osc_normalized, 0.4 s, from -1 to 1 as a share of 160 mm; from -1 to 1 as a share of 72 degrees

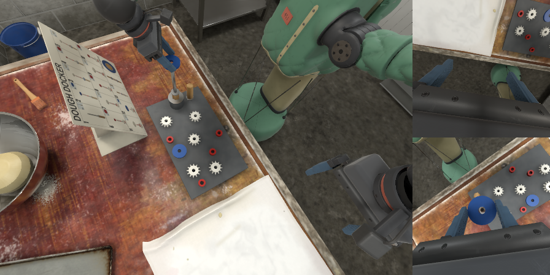R 739 74 274, -47 15 -87, 31 95 0, 56. L 604 605 380, 0 0 -100, 0 -100 0, 110. Camera 858 502 737, -22 -29 -93, -90 43 8

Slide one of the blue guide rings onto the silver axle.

[-0.012, -0.012, -0.121, 0.000, 0.000, 0.000, 0.15, -0.001, 0.001, 0.000, 0.000, 0.000, 0.000, -1.00]
